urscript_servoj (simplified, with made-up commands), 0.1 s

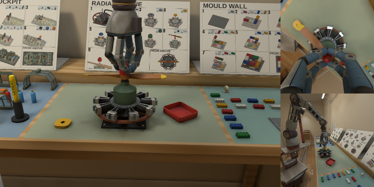R joints -25 22 114 0 44 13, 727 208 158, 0 0 -100, 98 21 0, 0, tips 19 -6 144, 18 8 145, -18 5 144, -18 -6 144. Torso joints 393. Base. Camera 390 -319 355, 55 74 -40, 81 -59 2
servoj([-0.4447, 0.3781, 1.9947, -0.0025, 0.7645, 0.2301])
rq_move(255)
set_thumb([0.019, -0.006, 0.144])
set_index([0.018, 0.008, 0.145])
set_middle([-0.018, 0.005, 0.144])
set_ring([-0.018, -0.006, 0.144])
set_torso([0.393])
set_base([0.000, 0.000, 0.0000])

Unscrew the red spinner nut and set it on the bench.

servoj([-0.4455, 0.3790, 1.9968, 0.0004, 0.7611, -0.2195])
set_thumb([0.018, 0.002, 0.140])
set_index([0.018, -0.009, 0.137])
set_middle([-0.018, -0.008, 0.138])
set_ring([-0.018, 0.008, 0.137])
set_base([0.000, 0.000, -0.0001])
